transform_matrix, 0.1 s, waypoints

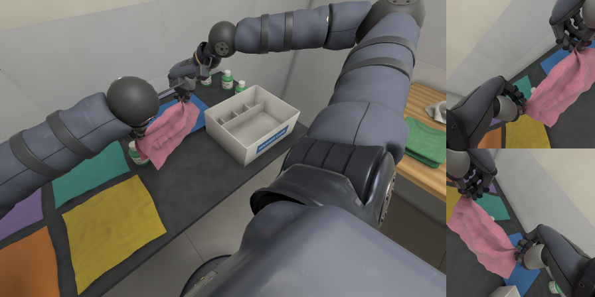R 516 -331 246, 15 2 -99, 87 46 14, 0, tips 17 42 123, 21 58 126, 4 55 125, -12 51 121, -28 52 109. L 484 -148 246, 14 5 -99, -99 6 -13, 0, tips 16 -42 123, 21 -55 125, 4 -54 125, -12 -50 122, -28 -52 109. Base. Head -48 52. Camera 100 -56 601, 41 -46 -79, -74 -67 0
right matrix: -0.461 0.875 0.147 0.516 0.886 0.464 0.016 -0.331 -0.054 0.137 -0.989 0.246; gripper: 0.000; thumb: 0.017 0.042 0.123; index: 0.021 0.058 0.126; middle: 0.004 0.055 0.125; ring: -0.012 0.051 0.121; little: -0.028 0.052 0.109
left matrix: -0.056 -0.989 0.137 0.484 -0.997 0.062 0.046 -0.148 -0.054 -0.134 -0.990 0.246; gripper: 0.000; thumb: 0.016 -0.042 0.123; index: 0.021 -0.055 0.125; middle: 0.004 -0.054 0.125; ring: -0.012 -0.050 0.122; little: -0.028 -0.052 0.109
base: 0.000 0.000 0.000
head: -0.839 0.907

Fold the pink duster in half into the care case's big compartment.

right matrix: -0.624 0.764 0.163 0.587 0.779 0.625 0.054 -0.328 -0.061 0.161 -0.985 0.265; thumb: 0.017 0.050 0.120; index: 0.020 0.049 0.123; middle: 0.004 0.053 0.124
left matrix: 0.108 -0.983 0.149 0.519 -0.992 -0.097 0.076 -0.153 -0.060 -0.156 -0.986 0.265; thumb: 0.016 -0.052 0.119; index: 0.020 -0.048 0.123; middle: 0.004 -0.054 0.124; little: -0.027 -0.053 0.109
head: -0.832 0.903
